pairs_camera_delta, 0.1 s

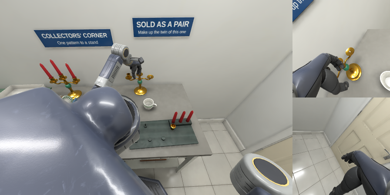R 495 435 236, 0 69 72, 82 -41 40, 96, tips 15 -12 123, 21 106 124, 4 106 125, -13 107 122, -28 104 102. L -68 -157 741, -1 68 73, -42 66 -62, 40, tips 15 -19 125, 23 -74 125, 6 -74 125, -10 -40 66, -21 -39 59. Base. Head 55 46. Camera 664, 0 -69 -72

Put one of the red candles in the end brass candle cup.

R: position x=+0 y=+0 z=+0 rotation rx=+0.1 ry=+0.0 rz=+0.0 | L: position x=+36 y=+34 z=-22 rotation rx=-0.4 ry=+0.2 rz=-0.1 grip=+1 thumb thumb_x=+1 thumb_y=+0 thumb_z=+0 index index_x=+0 index_y=+0 index_z=+0 middle middle_x=+0 middle_y=+0 middle_z=+0 ring ring_x=+0 ring_y=+0 ring_z=+0 little little_x=+0 little_y=+0 little_z=+0
